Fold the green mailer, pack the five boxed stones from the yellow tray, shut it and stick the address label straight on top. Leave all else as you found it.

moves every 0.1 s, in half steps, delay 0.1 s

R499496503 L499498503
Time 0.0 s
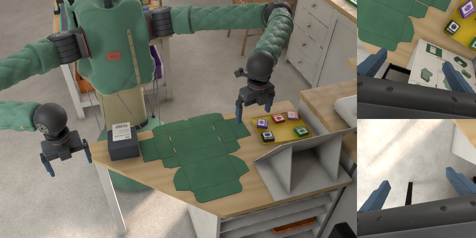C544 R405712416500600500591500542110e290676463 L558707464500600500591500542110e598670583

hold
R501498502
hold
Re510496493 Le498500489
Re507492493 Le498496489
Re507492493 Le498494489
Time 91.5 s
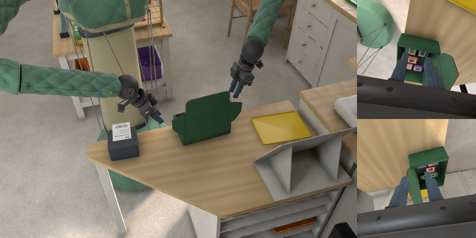C544 R474728486548586516470499595032e339625444 L552731525469595491530501405032e608617631

R522502486507500481500 L569454429497500509500
R517500489505500485500 L511464426498500508500
R512500492502500489500 L465472435500500507500
R508498495502500492500 L447482456499500506500e499502436
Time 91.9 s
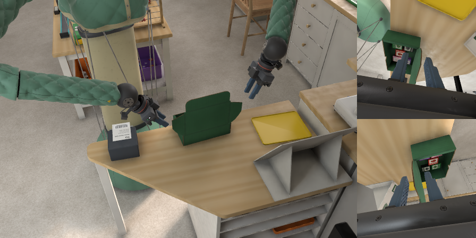C544 R479729483558579520469498595032e337629445 L562723511462592490530502405032e608615629

R506498498503500493500 L456488473e498504453
L475492490e498504468
hold
hold
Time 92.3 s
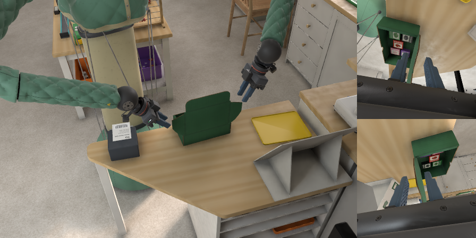C544 R480729482561577521469498595032e337630445 L555722506461591489530502405032e608615622

R498498501
R498500501 L497500499
R506508506 L492510498
R515520509 L486522497
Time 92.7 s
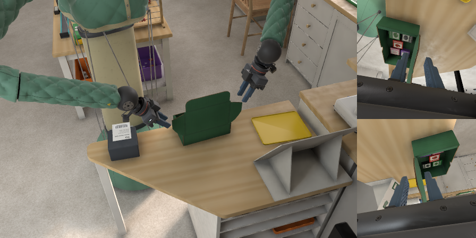C544 R480729482561577521469498595032e337630445 L555722506461591489530502405032e608615622

R522530512 L482534498
R525532510 L480538499
R522530512 L482534498
R517522508 L484526498
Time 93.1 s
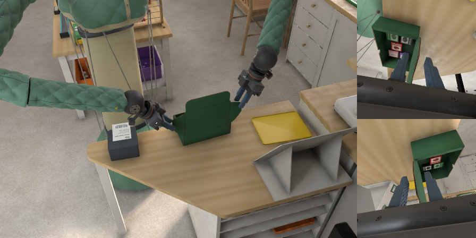C544 R486736484560577521469498595032e342635445 L552730505460591489530502405032e607618618

R509510506 L490512499
L493502500
hold
R497498502499500498468 L497496502500500500468
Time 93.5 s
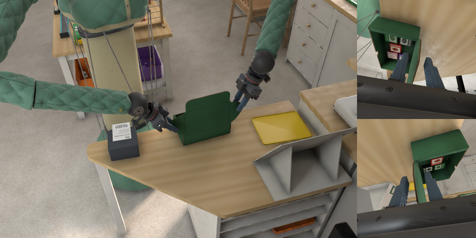C544 R488738485560577521469498595032e345638445 L550733505461591489530502405032e607620616

hold
hold
hold
hold
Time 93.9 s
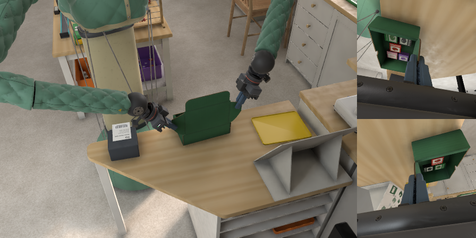C544 R487739485561576521469499595002e345639446 L550732505460591489530502405002e607620616

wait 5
R498498504
hold
hold
R498498504500500500500
hold
R498498504500502500500 L498498501500498500500
R497498507500510500500 L497498502500490500500
R495498510500520500500 L494498506500480500500e499498496
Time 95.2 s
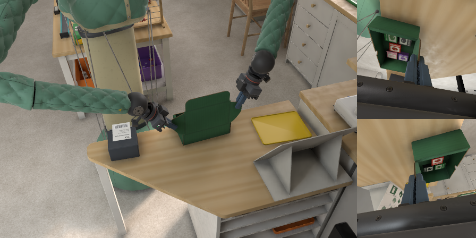C544 R487739485561576521470498595002e344639446 L550733505460591489531502405002e607620616

R495498518500534500500 L492498510500466500500
R496498519500546500500 L492498513500454500500
R498498523500556500500e476618554 L488498515500444500500
R501498523500560500500e492616558 L487498513500440500500
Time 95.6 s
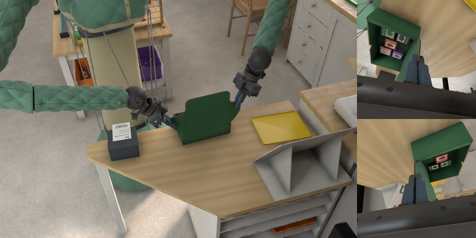C544 R487738487563577510487498599002e336655453 L550732506463591482547502412002e607619620

R504498521500562500500e508610557 L487498513500438500500
R507500522499564498500e525606557 L485498510499436498500
R509500521497564499500e543596555 L482498509499438498500
R510498522497564499500e557590554 L482498509497438499500
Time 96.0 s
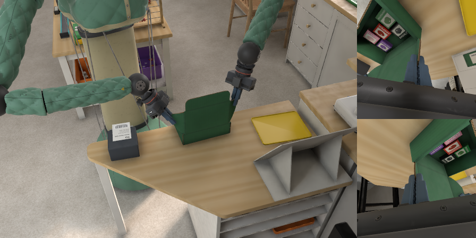C544 R487738492560577479535499594002e336678464 L548732509477592467583501445002e608620626

R511498521497564499500e566586555 L481498508497438499500
R513500520497562499500e574580555 L480500506497440499500
R514500517496560498500e579572556 L479500504497440499500
R515500516496558498500e582564556 L481500503496440501500
